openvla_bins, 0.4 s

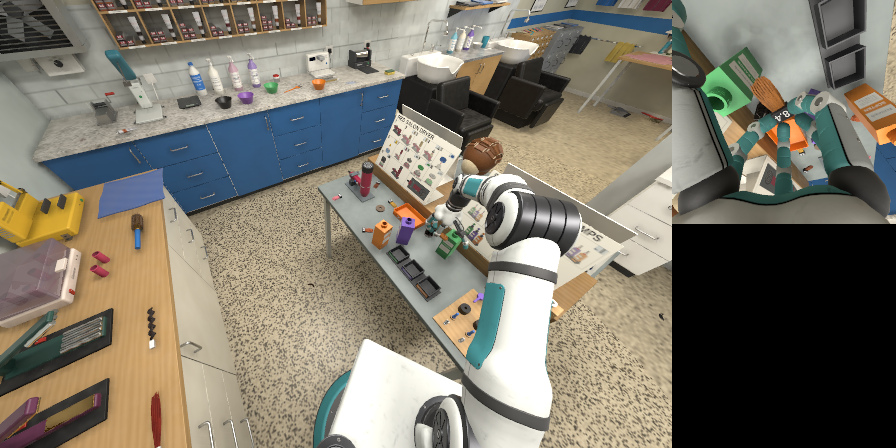R 426 27 938, -3 61 79, -67 -60 44, 93, tips 0 -119 127, 17 -3 144, 13 18 147, -14 18 146, -18 -3 144. Base. Head 25 50. Camera 904, 0 -64 -77

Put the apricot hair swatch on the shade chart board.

151 129 66 125 125 120 150 128 128 128 128 128 128 128 128 128 128 128 128 128 128 128 128 128 128 128 128
